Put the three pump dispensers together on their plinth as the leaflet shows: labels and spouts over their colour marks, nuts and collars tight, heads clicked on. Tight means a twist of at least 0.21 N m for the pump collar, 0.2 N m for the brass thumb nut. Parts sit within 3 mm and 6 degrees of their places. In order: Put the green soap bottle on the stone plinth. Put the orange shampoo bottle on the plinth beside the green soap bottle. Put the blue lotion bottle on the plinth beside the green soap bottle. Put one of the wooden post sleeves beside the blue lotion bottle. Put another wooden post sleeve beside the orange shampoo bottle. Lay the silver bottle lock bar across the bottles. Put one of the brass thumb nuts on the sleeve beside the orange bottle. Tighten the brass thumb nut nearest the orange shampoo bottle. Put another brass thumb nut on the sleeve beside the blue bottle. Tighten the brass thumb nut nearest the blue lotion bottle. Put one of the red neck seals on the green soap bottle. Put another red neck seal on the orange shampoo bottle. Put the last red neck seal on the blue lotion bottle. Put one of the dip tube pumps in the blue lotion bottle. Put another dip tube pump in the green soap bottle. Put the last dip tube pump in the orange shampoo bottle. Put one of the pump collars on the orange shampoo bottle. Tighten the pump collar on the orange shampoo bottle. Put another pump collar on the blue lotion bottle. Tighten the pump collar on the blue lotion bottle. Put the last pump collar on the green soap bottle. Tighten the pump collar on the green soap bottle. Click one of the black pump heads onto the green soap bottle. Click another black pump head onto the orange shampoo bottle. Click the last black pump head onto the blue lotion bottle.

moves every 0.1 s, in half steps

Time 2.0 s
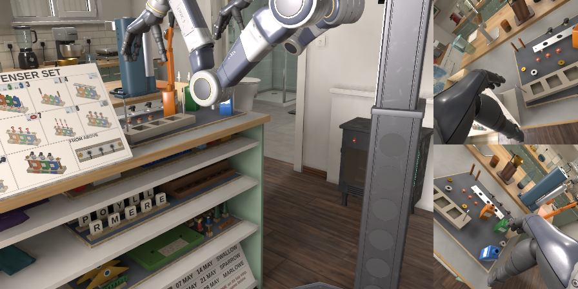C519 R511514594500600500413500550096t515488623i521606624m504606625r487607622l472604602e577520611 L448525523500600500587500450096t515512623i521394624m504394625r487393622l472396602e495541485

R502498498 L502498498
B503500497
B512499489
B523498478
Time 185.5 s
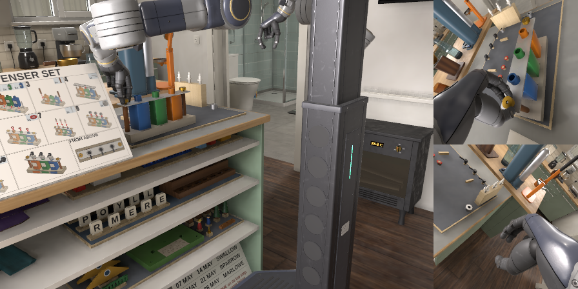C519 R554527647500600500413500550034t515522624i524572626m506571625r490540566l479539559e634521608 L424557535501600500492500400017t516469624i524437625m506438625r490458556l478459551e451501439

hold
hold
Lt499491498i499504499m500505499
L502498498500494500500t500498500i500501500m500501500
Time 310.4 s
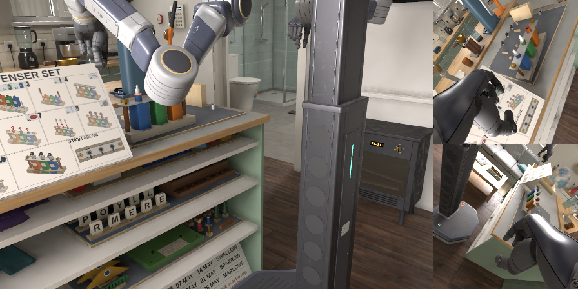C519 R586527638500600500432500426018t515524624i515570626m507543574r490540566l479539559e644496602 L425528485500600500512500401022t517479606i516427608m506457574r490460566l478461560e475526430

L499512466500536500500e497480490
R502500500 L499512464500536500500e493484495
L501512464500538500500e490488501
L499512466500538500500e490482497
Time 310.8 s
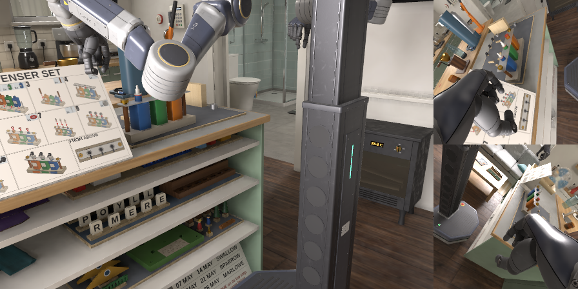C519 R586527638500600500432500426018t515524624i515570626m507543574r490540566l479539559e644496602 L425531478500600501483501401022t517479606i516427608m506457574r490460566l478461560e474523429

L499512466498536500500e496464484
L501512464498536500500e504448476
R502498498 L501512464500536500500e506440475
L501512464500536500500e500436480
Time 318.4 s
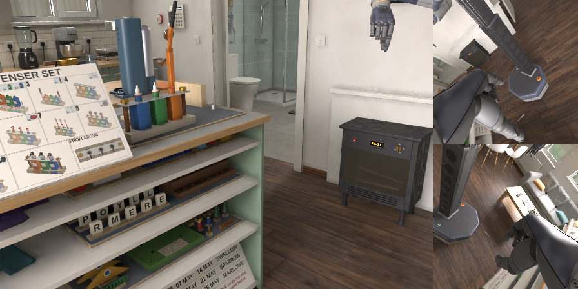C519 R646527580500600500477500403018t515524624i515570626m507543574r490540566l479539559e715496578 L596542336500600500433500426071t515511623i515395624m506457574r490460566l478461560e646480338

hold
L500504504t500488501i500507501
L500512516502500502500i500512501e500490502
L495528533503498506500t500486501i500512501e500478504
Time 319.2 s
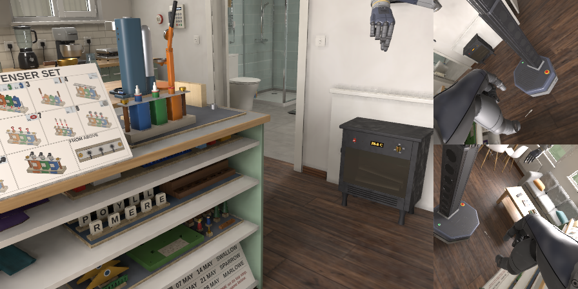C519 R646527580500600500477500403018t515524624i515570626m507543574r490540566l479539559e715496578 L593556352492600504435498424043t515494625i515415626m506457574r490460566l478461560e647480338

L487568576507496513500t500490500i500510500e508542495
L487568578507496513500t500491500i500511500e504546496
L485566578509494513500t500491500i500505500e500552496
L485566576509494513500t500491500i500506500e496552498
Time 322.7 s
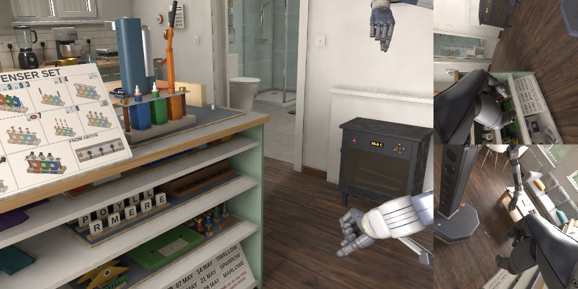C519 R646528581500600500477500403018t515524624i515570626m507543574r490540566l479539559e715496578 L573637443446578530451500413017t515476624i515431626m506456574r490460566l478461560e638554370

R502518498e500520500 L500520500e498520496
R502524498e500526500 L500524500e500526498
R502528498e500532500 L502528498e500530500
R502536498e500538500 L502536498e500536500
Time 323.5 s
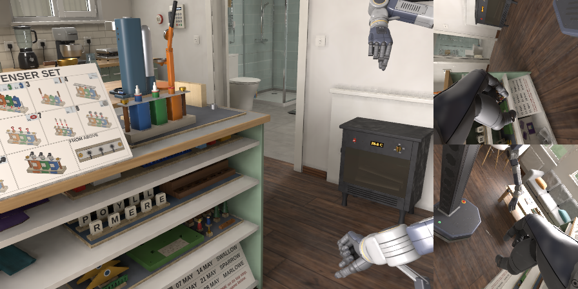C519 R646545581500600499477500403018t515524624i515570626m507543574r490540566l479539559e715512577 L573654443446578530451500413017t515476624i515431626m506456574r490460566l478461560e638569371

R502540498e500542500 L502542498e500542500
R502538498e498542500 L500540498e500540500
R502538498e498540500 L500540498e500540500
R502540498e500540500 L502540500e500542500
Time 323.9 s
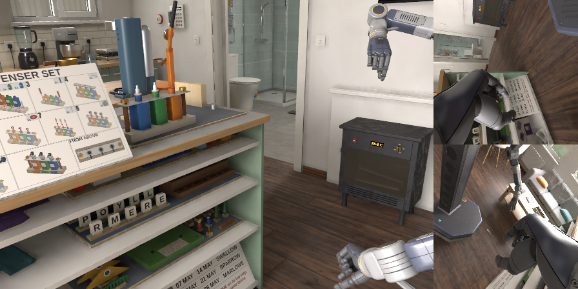C519 R646554581500600500477500403018t515524624i515570626m507543574r490540566l479539559e715521577 L573663443446578530451500413017t515476624i515431626m506456574r490460566l478461560e638578371

R502542498e500542500 L502542498e500542500
R502538498e498540500 L500538498e500540498
R502538498e498540500 L500540500e500540500
R502538498e498540500 L502540500e500540500
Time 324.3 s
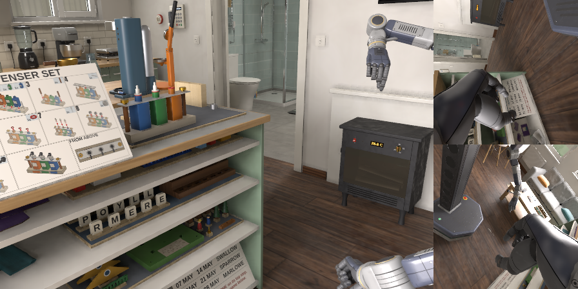C519 R646563581500600500477500403018t515524624i515570626m507543574r490540566l479539559e715530577 L573672443446578530451500413017t515476624i515431626m506456574r490460566l478461560e638587371

R500538498e498540500 L502538500e500540498
R502540498e498542500 L500540498e500542500
R502540500e500542500 L500540498e500542500
R502542500e500542500 L502542500e500542502
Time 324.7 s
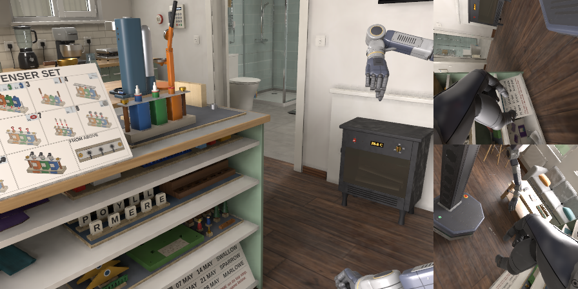C519 R646571581500600500477500403018t515524624i515570626m507543574r490540566l479539559e715539577 L573680443446578530451500413017t515476624i515431626m506456574r490460566l478461560e638596371

R502542498e500540500 L502542498e500540500
R502540498e500540500 L500540498e500540500
R502536498e500540500 L500538498e500540498
R500536498e498540500 L500538500e500540498
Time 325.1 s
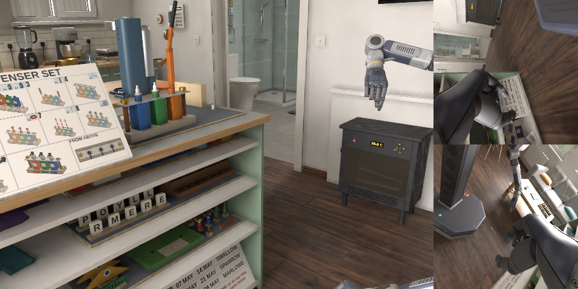C519 R646581581500600500477500403018t515524624i515570626m507543574r490540566l479539559e715548577 L573690443446578530451500413017t515476624i515431626m506456574r490460566l478461560e638605371

R500540498e498542500 L502542500e500542500
R502540498e500542500 L502540500e500542500
R502542498e500542500 L500542498e500542500
R502540498e500540500 L500540498e500542500
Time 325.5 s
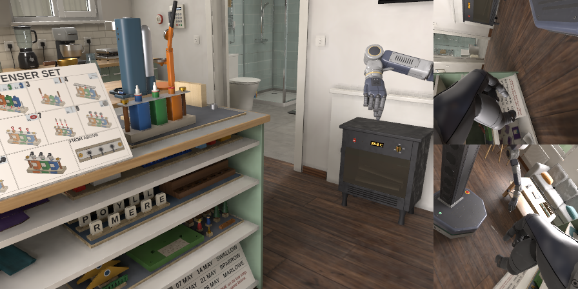C519 R646590581500600500477500403018t515524624i515570626m507543574r490540566l479539559e715557577 L573699443446578530451500413017t515476624i515431626m506456574r490460566l478461560e638614371

R502540498e500542500 L502540500e500542500
R502540498e500542500 L502542500e500542500
R502542498e500542500 L500542498e500542500
R502540500e500542500 L500540500e500542500
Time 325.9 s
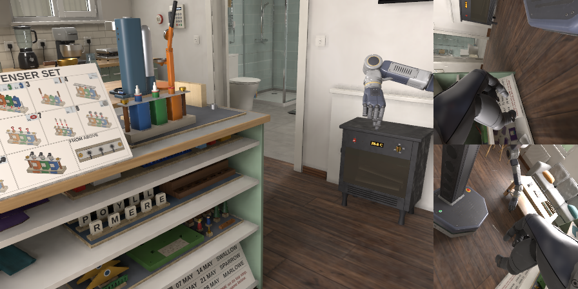C519 R646600580500600500477500403018t515524624i515570626m507543574r490540566l479539559e715566577 L573709443446578530451500413017t515476624i515431626m506456574r490460566l478461560e638624371

R502538500e498542500 L500540500e500540500
R500538498e498540500 L502538500e500540498
R500542498e500542500 L502542498e500542500
R502542498e500542500 L500542498e500542500
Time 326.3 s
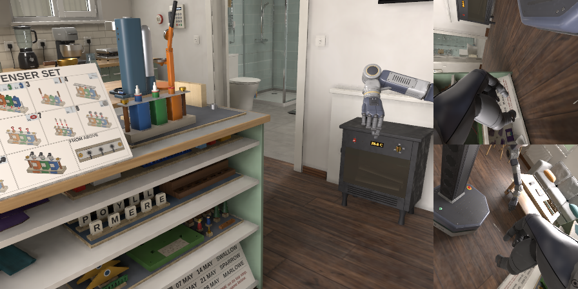C519 R646609581500600500477500403018t515524624i515570626m507543574r490540566l479539559e715576577 L573718443446578530451500413017t515476624i515431626m506456574r490460566l478461560e638633371

R502540498e500540500 L500540500e500542500
R502540498e500542500 L500540500e500542500
R502540498e500542500 L500542498e500542500
R500538500e498540500 L500540500e500540498
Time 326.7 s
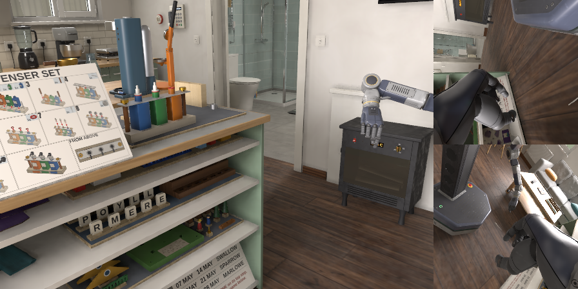C519 R646618580500600500477500403018t515524624i515570626m507543574r490540566l479539559e715585577 L573727443446578530451500413017t515476624i515431626m506456574r490460566l478461560e638642371

R500534500e498538500 L502536500e500538496
R502530498e498534500 L502530500e499536492
R502524498e500528500 L500522500e499528494
R502516498e500518500 L500516498e500518498
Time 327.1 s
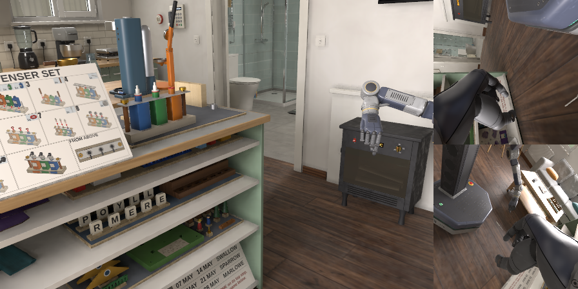C519 R646624581500600500477500403018t515524624i515570626m507543574r490540566l479539559e715592578 L573733443446578530451500413017t515476624i515431626m506456574r490460566l478461560e638650369

R502508498e500510500 L500510498e500510500
R502504498
L502502500
hold
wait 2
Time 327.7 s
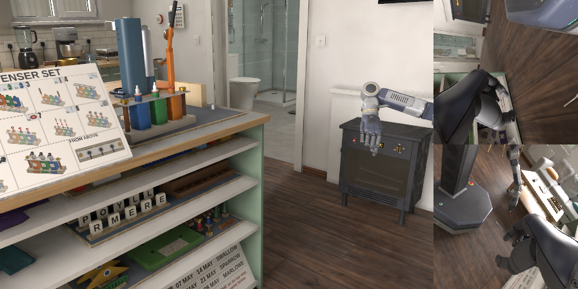C519 R647625581500600500477500403018t515524624i515570626m507543574r490540566l479539559e715593578 L573734443446578530451500413017t515476624i515431626m506456574r490460566l478461560e638651369

R500502498 L500502500
R500510500e500510500 L500508500e500510500
R502518500e500520500 L500518500e500520500
R502526498e500528500 L500528498e500528498
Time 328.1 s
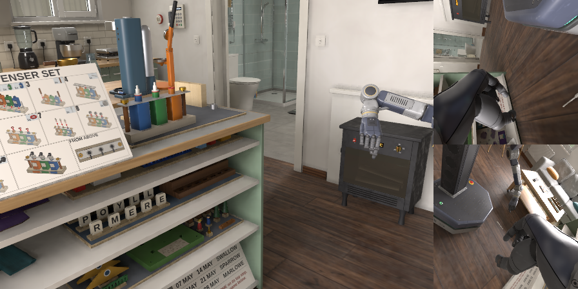C519 R646628581500600500477500403018t515524624i515570626m507543574r490540566l479539559e715596578 L573737443446578530451500413017t515476624i515431626m506456574r490460566l478461560e638653370

R502534498e500536500 L500536498e500536498
R500544498e500544500 L502544498e500544500
R500550500e500550500 L502550500e503548506
R502550498e500550500 L500552500e501548508
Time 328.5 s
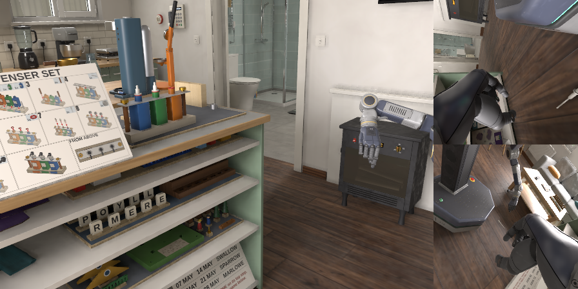C519 R646638581500600500477500403018t515524624i515570626m507543574r490540566l479539559e715605578 L573747443446578530451500413017t515476624i515431626m506456574r490460566l478461560e638662370

R502548498e500546500 L500548500e500546504
R502546500e500544500 L500546500e500544502
R500540500e500542500 L500540500e500542500
R500538498e500542500 L500540500e500540500
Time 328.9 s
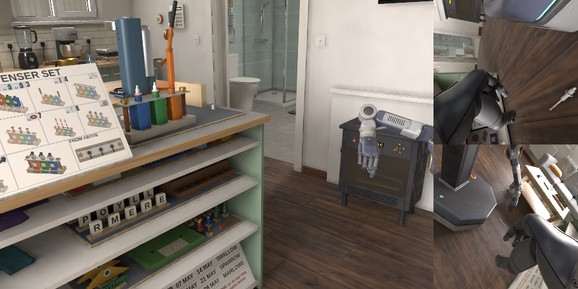C519 R646648581500600500477500403018t515524624i515570626m507543574r490540566l479539559e715615577 L573757443446578530451500413017t515476624i515431626m506456574r490460566l478461560e638672371

R502536498e500540500 L500538498e500540498
R502540500e500540500 L500540500e500542500
R502542500e500542500 L500542500e500542500
R500540498e500542500 L500542500e500542500
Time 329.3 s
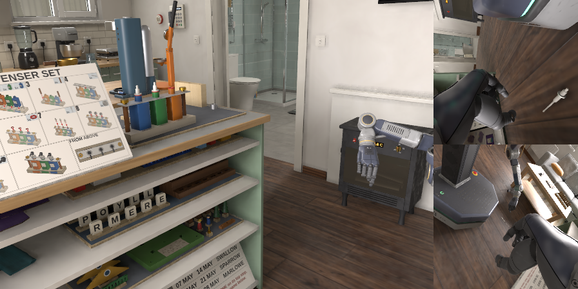C519 R647657581500600500477500403018t515524624i515570626m507543574r490540566l479539559e715624577 L573766443446578530451500413017t515476624i515431626m506456574r490460566l478461560e638681371

R500540498e500542500 L500542500e500542500
R500542498e500544500 L502542500e500542500
R502540500e500542500 L502540500e500540498
R502538500e500540500 L500540500e500540500
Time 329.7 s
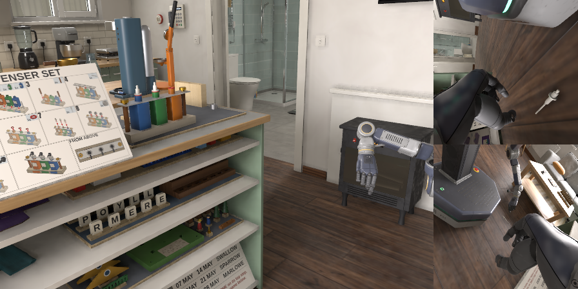C519 R646666581500600500477500403018t515524624i515570626m507543574r490540566l479539559e715633577 L573775443446578530451500413017t515476624i515431626m506456574r490460566l478461560e638690371

R502540500e500540500 L500540498e500540502
R500538498e500538500 L500538500e500538500
R500536498e500538500 L500536500e500538498
R500538498e500540500 L500538500e500540500
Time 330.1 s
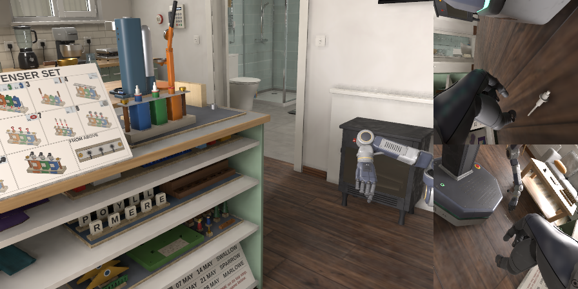C519 R646674580500600500477500403018t515524624i515570626m507543574r490540566l479539559e715642577 L573783443446578530451500413017t515476624i515431626m506456574r490460566l478461560e638699371

R502540500e500540500 L500540500e502540500
R502540500e500542500 L500540500e500542500
R502538500e500542500 L500540500e500542498
R500538498e500540500 L500540498e500540498
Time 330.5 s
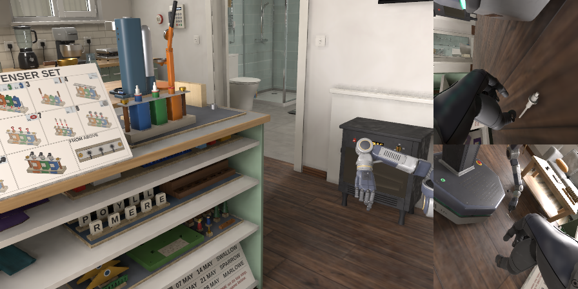C519 R647684581500600500477500403018t515524624i515570626m507543574r490540566l479539559e715651577 L573793443446578530451500413017t515476624i515431626m506456574r490460566l478461560e638708371

R500534498e498536500 L500534500e500538496
R500524498e498530502 L500526500e499532492
R502514500 L500516500e499520494
R502506500
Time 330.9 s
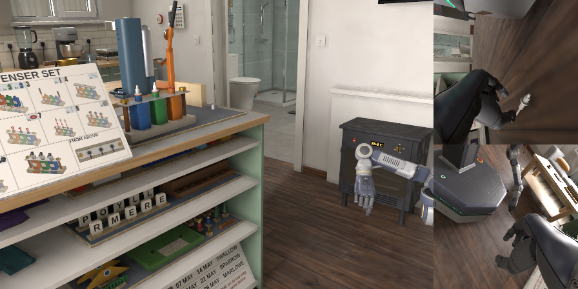C519 R647688581500600500477500403018t515524624i515570626m507543574r490540566l479539559e715657578 L573798443446578530451500413017t515476624i515431626m506456574r490460566l478461560e638715369

hold
hold
hold
hold
R500500498 L504512500
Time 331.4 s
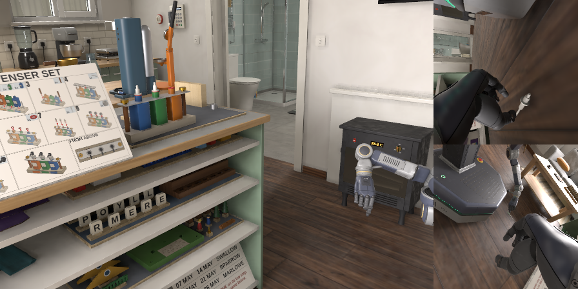C519 R647689581500600500477500403018t515524624i515570626m507543574r490540566l479539559e715657578 L573798443446578530451500413017t515476624i515431626m506456574r490460566l478461560e638715369

L506524499
L506530499
L506532499
L504528500
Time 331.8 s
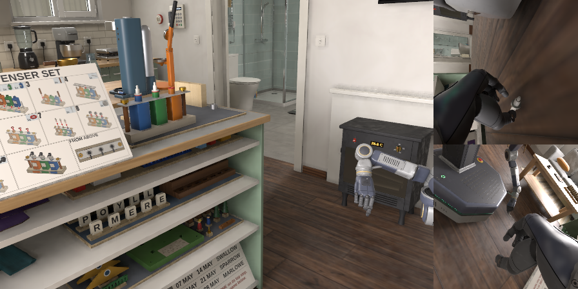C519 R646689580500600500477500403018t515524624i515570626m507543574r490540566l479539559e715657578 L574805443446578530451500413017t515476624i515431626m506456574r490460566l478461560e639718373

L502524500
L500520500
L500518500
L500510500
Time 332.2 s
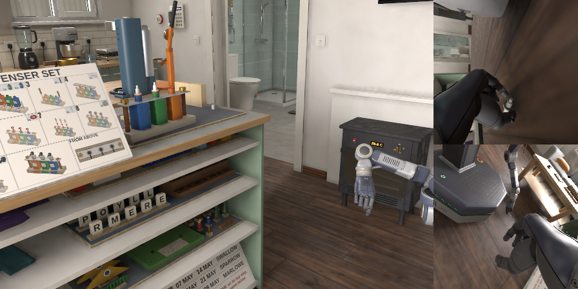C519 R646689580500600500477500403018t515524624i515570626m507543574r490540566l479539559e715657578 L574809443446578530451500413017t515476624i515431626m506456574r490460566l478461560e639720377

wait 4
L500500500
Lt500496500i500505500
Lt500495500i500506500
L498500500t500495500i500506500
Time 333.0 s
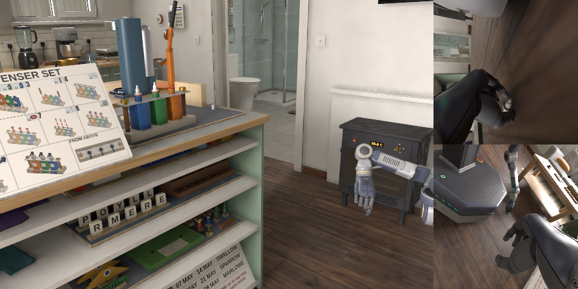C519 R646689580500600500477500403018t515524624i515570626m507543574r490540566l479539559e715657578 L574809443446578530451500413013t515473624i515434626m506456574r490460566l478461560e639720377

Lt500496500i501506500
Lt500496500i501506500
L502500500t500496500i501506500
Lt500496500i501506500
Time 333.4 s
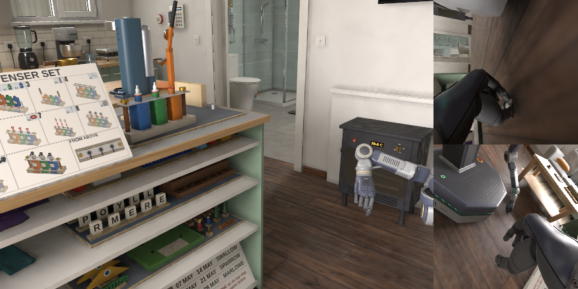C519 R646689580500600500477500403018t515524624i515570626m507543574r490540566l479539559e715657578 L574809443446578530451500413005t515468624i516441626m506456575r490460566l478461560e639720378

Lt500496500i501506500
Lt500496499i500505498m500500499r500500499
Lt501490496i502511495m500500497r500500497l501500498
Lt502483494i503516492
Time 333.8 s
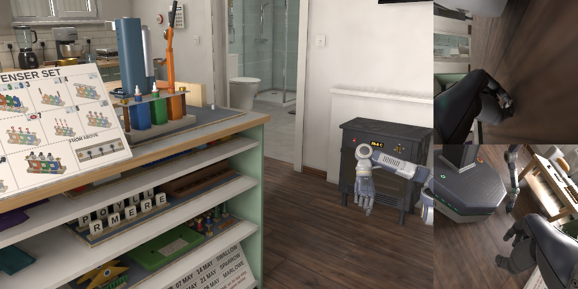C519 R646689580500600500477500403018t515524624i515570626m507543574r490540566l479539559e715657578 L574809443446578530451500413003t515468625i516444626m506456574r490460566l478461560e639720378

Li503516493m500500497r500500497l501499497
L500498500m500500497r500500497
L500492500m500500497r500500497l501500497
L500482500t502483494m500500497r500500497l500500498
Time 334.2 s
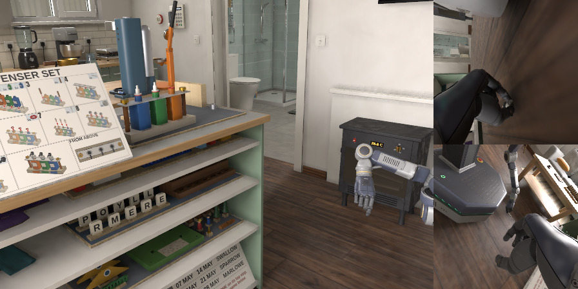C519 R646689580500600500477500403018t515524624i515570626m507543574r490540566l479539559e715657578 L574808443446578530451500413002t515467624i517445625m506456570r490460562l479460556e639720377

L500474500m500500497r500500497l500500498e500488478
L500466500e499484472
L500456500m500500497r500499497l500499498e499480466
L500448500e499476464
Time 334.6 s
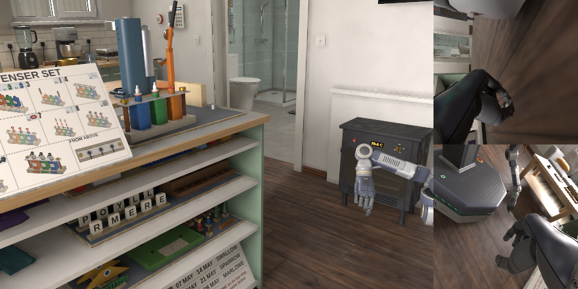C519 R646689580500600500477500403018t515524624i515570626m507543574r490540566l479539559e715658578 L574801443445578530451499413002t515466624i517444625m507456566r490460559l479460554e639716371

L500456500m500500497l500499498
L500470500
L500484500m500499498r499499499l500499499
hold
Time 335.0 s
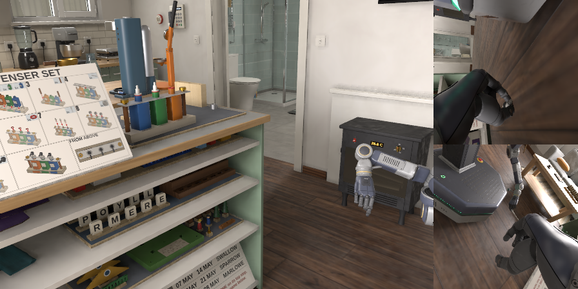C519 R646689580500600500477500403018t515524624i515570626m507543574r490540566l479539559e715657578 L574794443446578530451499413002t515466624i517444625m507456563r490459557l478459552e639713367

L500500500
Lr500498499l500500499
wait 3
L500500502
hold
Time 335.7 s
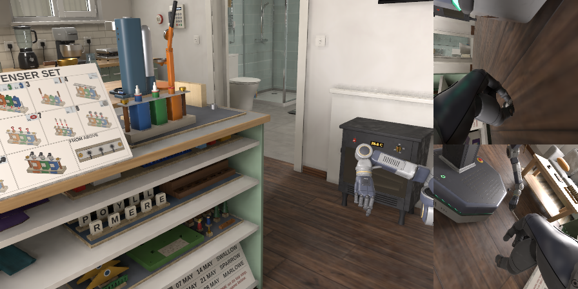C519 R646689580500600500477500403018t515524624i515570626m507543574r490540566l479539559e715657578 L574794443446578530451500413002t515466624i517444625m507455563r490457556l478458551e639713367

hold
hold
L500482500t503483494
L500460498
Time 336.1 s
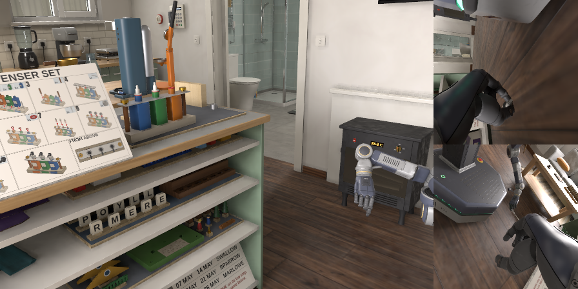C519 R646689580500600500477500403018t515524624i515570626m507543574r490540566l479539559e715657578 L574791444445578530451500413002t516466624i517444625m507455563r490457556l478458551e639713366

L498430496502498498500e490464459
L497406494505496493500e487452449
L495394490509492487500e493450452
L490394483514488481500e500454460
